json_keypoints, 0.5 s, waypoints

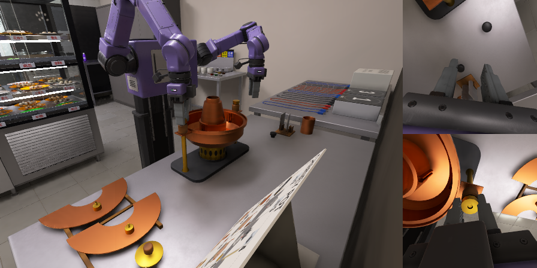R 476 -192 216, 0 0 -100, 53 -85 0, 27. L 440 240 221, 0 0 -100, -81 58 0, 40. Base. Camera 1009 -562 455, -70 59 -41, 65 76 -2
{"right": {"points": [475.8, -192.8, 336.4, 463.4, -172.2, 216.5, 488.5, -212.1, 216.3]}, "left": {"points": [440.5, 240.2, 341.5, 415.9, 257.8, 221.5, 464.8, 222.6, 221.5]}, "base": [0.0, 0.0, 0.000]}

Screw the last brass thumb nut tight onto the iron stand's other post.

{"right": {"points": [475.9, -193.8, 336.5, 446.7, -185.2, 216.6, 504.7, -201.3, 216.5]}, "left": {"points": [440.2, 240.7, 341.5, 415.8, 257.7, 221.4, 464.7, 222.5, 221.6]}, "base": [0.2, 0.0, 0.001]}
